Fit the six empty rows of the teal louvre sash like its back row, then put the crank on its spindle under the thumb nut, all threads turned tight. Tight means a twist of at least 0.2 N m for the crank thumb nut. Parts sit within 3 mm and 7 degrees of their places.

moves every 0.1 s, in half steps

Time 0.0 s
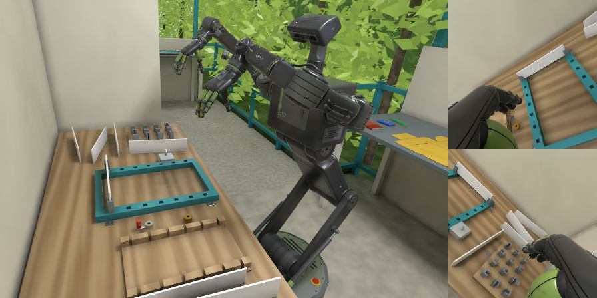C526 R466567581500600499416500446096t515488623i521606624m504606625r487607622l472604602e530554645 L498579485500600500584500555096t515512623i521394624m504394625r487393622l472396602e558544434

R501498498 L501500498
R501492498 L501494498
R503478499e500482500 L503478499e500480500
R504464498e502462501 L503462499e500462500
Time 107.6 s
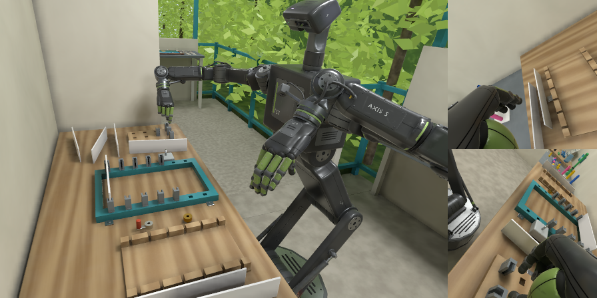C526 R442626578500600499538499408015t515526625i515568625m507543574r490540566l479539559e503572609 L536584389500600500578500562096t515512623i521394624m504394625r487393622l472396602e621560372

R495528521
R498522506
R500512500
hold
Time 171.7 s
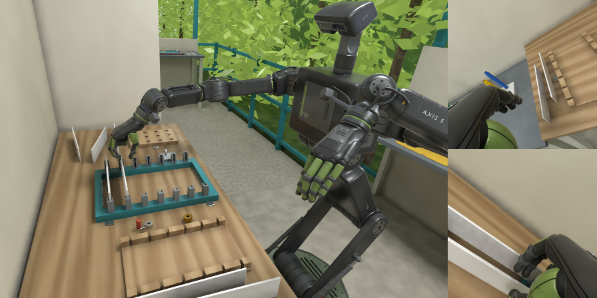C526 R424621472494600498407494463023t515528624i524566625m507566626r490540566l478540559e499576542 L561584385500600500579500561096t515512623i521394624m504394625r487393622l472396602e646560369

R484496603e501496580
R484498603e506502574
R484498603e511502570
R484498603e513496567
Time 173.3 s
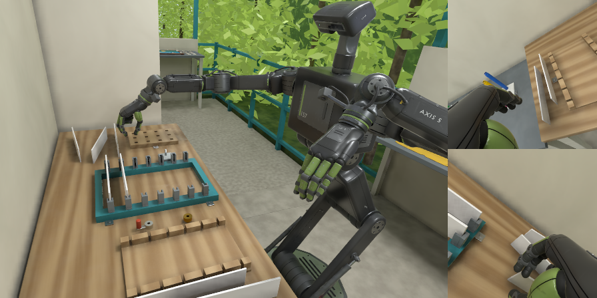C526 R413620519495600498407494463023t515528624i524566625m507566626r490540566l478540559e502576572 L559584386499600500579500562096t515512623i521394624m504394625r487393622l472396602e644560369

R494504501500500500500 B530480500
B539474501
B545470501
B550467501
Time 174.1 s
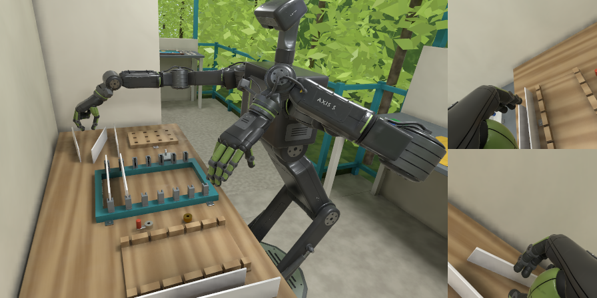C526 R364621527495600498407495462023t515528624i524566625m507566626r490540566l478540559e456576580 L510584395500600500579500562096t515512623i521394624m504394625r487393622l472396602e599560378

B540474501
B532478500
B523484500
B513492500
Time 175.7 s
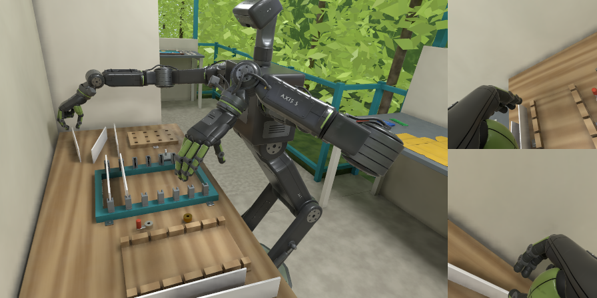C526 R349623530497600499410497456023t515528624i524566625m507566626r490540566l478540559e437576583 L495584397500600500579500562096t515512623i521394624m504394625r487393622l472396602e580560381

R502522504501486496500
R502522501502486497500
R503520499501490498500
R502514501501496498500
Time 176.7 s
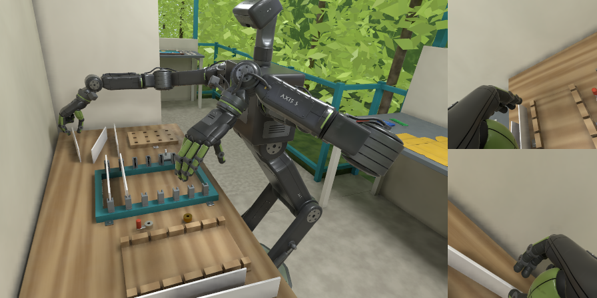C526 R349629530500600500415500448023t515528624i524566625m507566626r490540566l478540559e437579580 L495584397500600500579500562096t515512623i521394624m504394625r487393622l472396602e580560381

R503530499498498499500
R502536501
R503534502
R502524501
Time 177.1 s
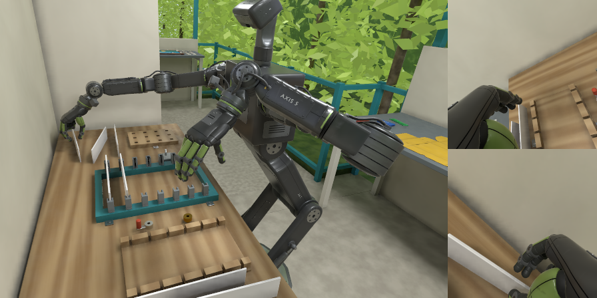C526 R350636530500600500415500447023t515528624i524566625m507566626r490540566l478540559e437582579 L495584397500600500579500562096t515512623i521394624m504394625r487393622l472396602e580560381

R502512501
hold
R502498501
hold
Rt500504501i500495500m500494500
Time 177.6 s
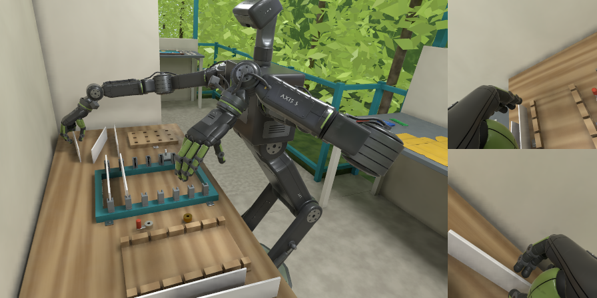C526 R350638530500600500415500447023t515528624i524566625m507566626r490540566l478540559e437583579 L495584397500600500579500562096t515512623i521394624m504394625r487393622l472396602e580560381

hold
Rt500504500i500495500m500494500
Rt500506500i500494500m500494500
Rt500506500i500495500m500494500
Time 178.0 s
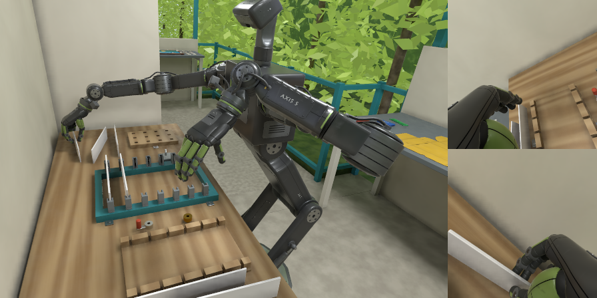C526 R350638530500600500415500447009t515534625i524559626m507558626r490540566l478540559e437583579 L495584397500600500579500562096t515512623i521394624m504394625r487393622l472396602e580560381

Rt500505500i500494500m500494500
Rt500506500i500494500m500494500
Rt500506500i500494500m500498500
Rt500505498i500498499m499497498
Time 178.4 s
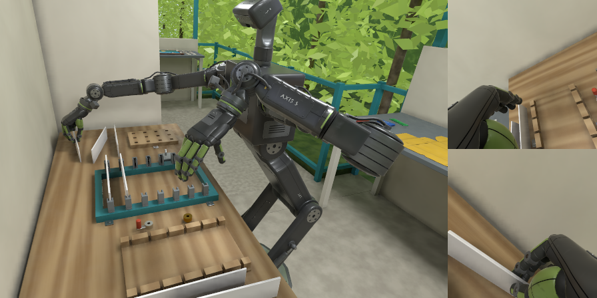C526 R350638530500600500415500447002t515537626i524554627m507554627r490540566l478540559e437583579 L495584397500600500579500562096t515512623i521394624m504394625r487393622l472396602e580560381

Rt501511496i499497498m499495497r500501498l501500498
Rt501515493i498494496m499492495r500500497
Rl501500497
Rt501515494i498492497m499491496r500500497
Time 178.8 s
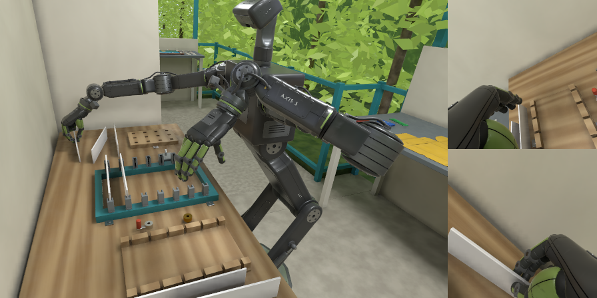C526 R350638530500600500415500447000t515538624i524554625m507553625r490540563l479540557e437583579 L495584397500600500579500562096t515512623i521394624m504394625r487393622l472396602e580560381

R500490500t501515495i498493498m499492497r500500497l500500498
R500482500r500500497l500500498
R503462499
R503444499r500500497l501501498
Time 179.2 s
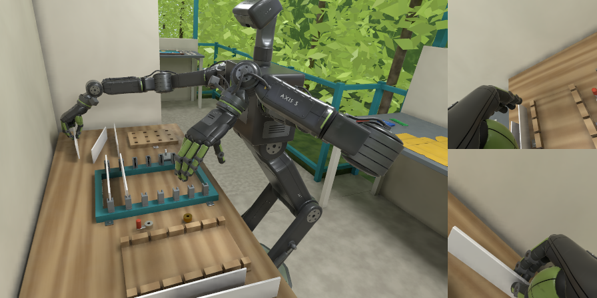C526 R350632530500600500415500447000t515538624i523554626m506553626r490540560l479540554e437581579 L495584397500600500579500562096t515512623i521394624m504394625r487393622l472396602e580560381

R502424501
R506412499r500501497l500501498e497462512
R517416490e497462515
R529428478e502470518
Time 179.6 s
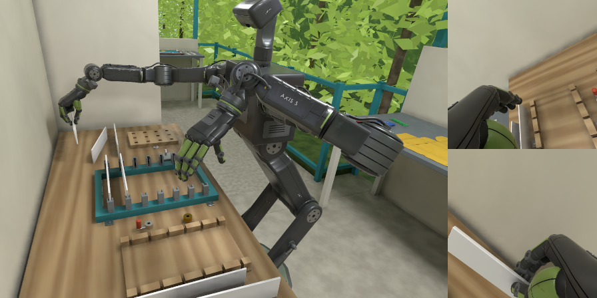C526 R352615529500600500415500448000t515538624i523554626m506553626r490541557l479541552e437574582 L495584397500600500579500562096t515512623i521394624m504394625r487393622l472396602e580560381

R546450464500502500500r499501499l500501499e506480523
R564470451
R579486440499502497500
R585496434499504497500r500502499l500500499
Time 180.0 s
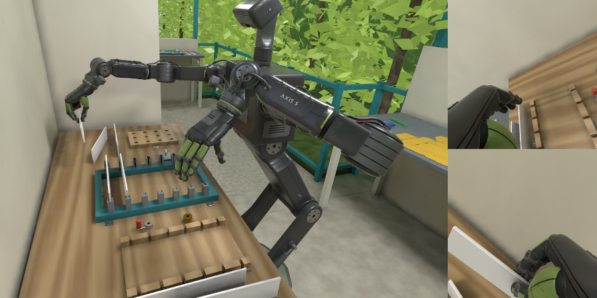C526 R366609517500600499414500449000t515538624i523554626m506553626r490541557l478542551e438571587 L495584398500600500579500562096t515512623i521394624m504394625r487393622l472396602e580560381

R587500431501504498500
R587500431501504498500
R587498431500504500500
R587498431500504500500
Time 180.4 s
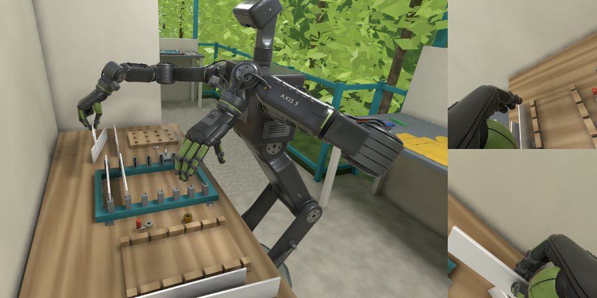C526 R385609503499600500412499452000t515538624i523554626m506553626r490543556l478542551e438573586 L495584397500600500579500562096t515512623i521394624m504394625r487393622l472396602e580560381

R587500431499504497500e488500468
R586500433499504497500e487500462
R586498433501504498500e485500451
R587498431501504498500e484502441
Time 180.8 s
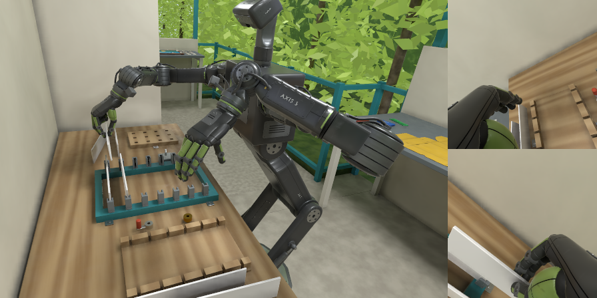C526 R405609488500600500411500455000t515538624i523554626m506553626r490543556l478542551e435573578 L495584397500600500579500562096t515512623i521394624m504394625r487393622l472396602e580560381

R587498431500504500500e486504435
R586500433500504500500e488504429
R586500433501504498500e490502421
R585500434
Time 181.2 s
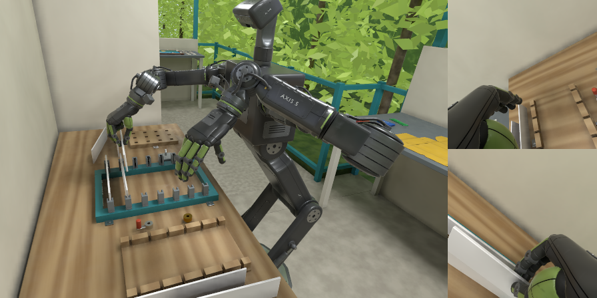C526 R424609473501600500409501458000t515538624i523554626m506553626r490543556l478542551e432574562 L495584397500600500579500562096t515512623i521394624m504394625r487393622l472396602e580560381

R577506439500502500500
R569516448500504500500
R552526463
R534530475
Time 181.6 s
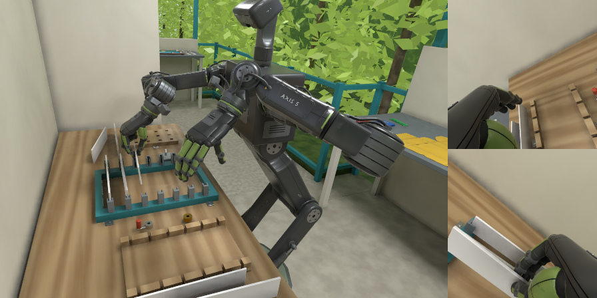C526 R437614462501600500409500459000t515538624i523554626m506553626r490543556l478542551e433577547 L495584397500600500579500562096t515512623i521394624m504394625r487393622l472396602e580560381

R517526490
R506520499
R502510501
R501502503
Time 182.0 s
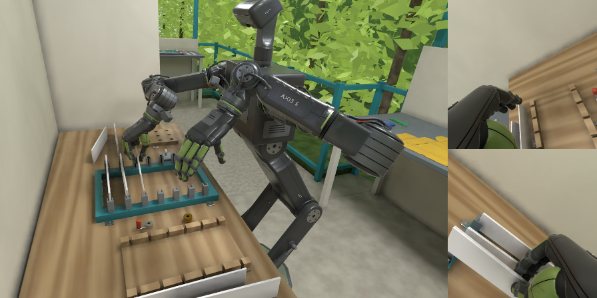C526 R439617461501600499409500459000t515538624i523554626m506553626r490543556l478542551e434580545 L495584397500600500579500562096t515512623i521394624m504394625r487393622l472396602e580560381

hold
Rt500515495m499492495
Rr500498501
hold
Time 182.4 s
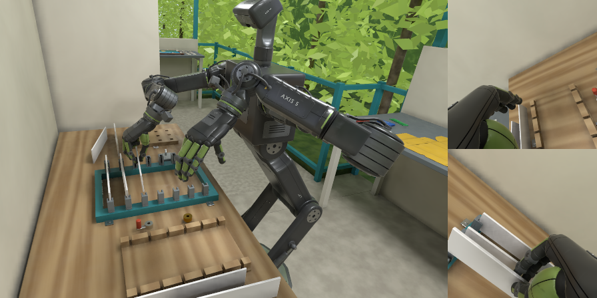C526 R439618461501600499409501459000t515538624i523554626m506553625r490542556l478542551e434580545 L495584397500600500579500562096t515512623i521394624m504394625r487393622l472396602e580560381

Rm500492496
Rr500498501
hold
hold
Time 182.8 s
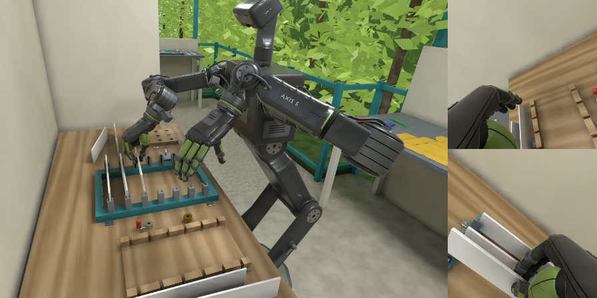C526 R439617461501600499409501459000t515538624i523554626m506553626r490540557l478542551e434580545 L495584397500600500579500562096t515512623i521394624m504394625r487393622l472396602e580560381

hold
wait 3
R501500503501500506500
R501502506502498511500
R501502506503496514500
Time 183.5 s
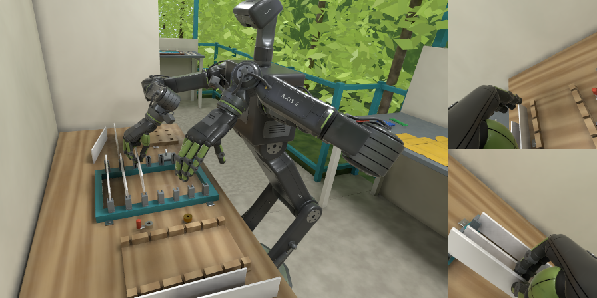C526 R439618462496600500409496458000t515538624i523554626m506553626r490540557l478542551e434579545 L495584397500600500579500562096t515512623i521394624m504394625r487393622l472396602e580560381

R500502507501496513500
R501506506e499494502
R499512504501500503500
R501514503
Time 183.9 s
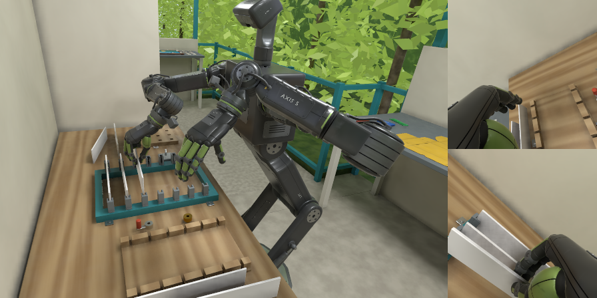C526 R438620462491600501410492457000t515538624i523554626m506553626r490540557l478542551e434579545 L495584397500600500579500562096t515512623i521394624m504394625r487393622l472396602e580560381

R502514501
R504508498
R503504495
R503502495
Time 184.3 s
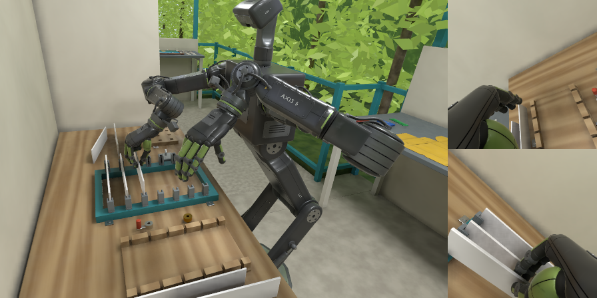C526 R439622461491600501410492457000t515538624i523554626m506553626r490540557l478542551e435580544 L495584397500600500579500562096t515512623i521394624m504394625r487393622l472396602e580560381

R501502498
R501508503498500499500
R501514506495500497500
R500520507494500498500
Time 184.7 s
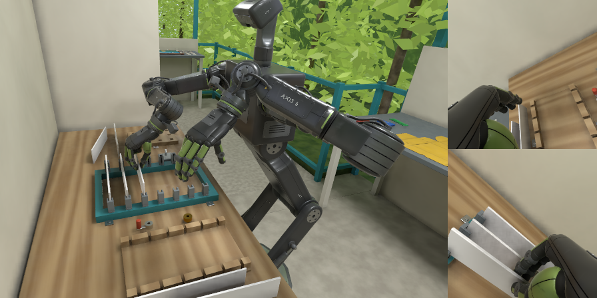C526 R439624461492600499410492457000t515538624i523554626m506553626r490540557l478542551e435582545 L495584397500600500579500562096t515512623i521394624m504394625r487393622l472396602e580560381

R498524506494500498500
R499526504
R500524507497500498500
R499512504
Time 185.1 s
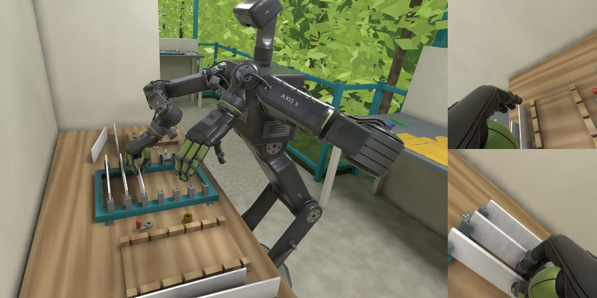C526 R438630462493600496410492457000t515538624i523554626m506553626r490540557l478542551e435585548 L495584397500600500579500562096t515512623i521394624m504394625r487393622l472396602e580560381

hold
R501502503
hold
Rt500511496i499495498m499494497r500499501
Rt500504499i500498499m500498499r500499500
Rt500499500i500501500m500501500r500501500
Rt500497500i500503500m500503500r500501500
Rt500495500i500505500m500505500
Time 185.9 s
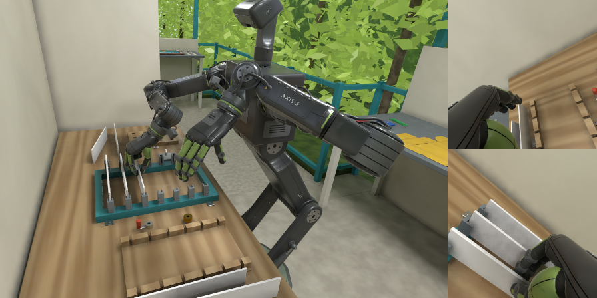C526 R438630462493600496410492457003t515536625i523555626m506555626r490540558l478542551e435586548 L495584397500600500579500562096t515512623i521394624m504394625r487393622l472396602e580560381

Rt500488499i500512499m500513499r500500503l500499504
Rt500492500i500510500m500510500r500500504l500499503
R502498501i500506500r500499504l501498506
Rr500501504l500499503
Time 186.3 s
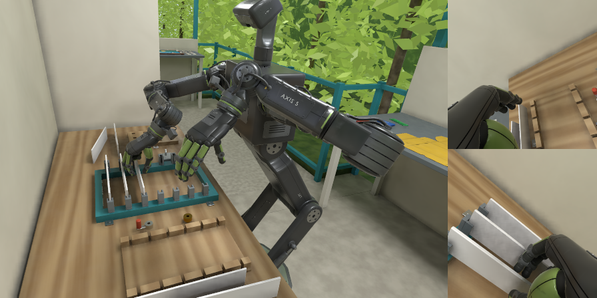C526 R438630462494600496410492457023t515527624i523566625m506566625r490539561l478540554e435586548 L495584397500600500579500562096t515512623i521394624m504394625r487393622l472396602e580560381

Rr500501504l500500503
Rl500500502
R502494501
R499486502r500500501l501499502
